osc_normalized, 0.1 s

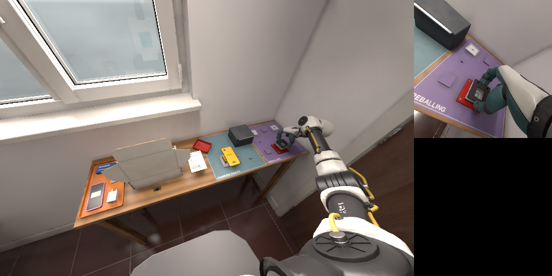R 481 -646 54, 0 0 -100, 100 1 0, 50, tips 15 14 124, 24 79 125, 6 79 125, -10 42 56, -22 42 51. Base. Camera 102 -33 647, 66 -23 -71, -32 -95 2

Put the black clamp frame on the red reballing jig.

[-0.001, 0.000, -0.008, 0.001, 0.001, -0.007, 0.26, 0.000, 0.000, 0.000, 0.000, 0.000, 0.000, 0.000, 0.000, 0.000, 0.000, 0.000, 0.000, 0.000, 0.000, 0.000, 0.000, 0.000, 0.000]
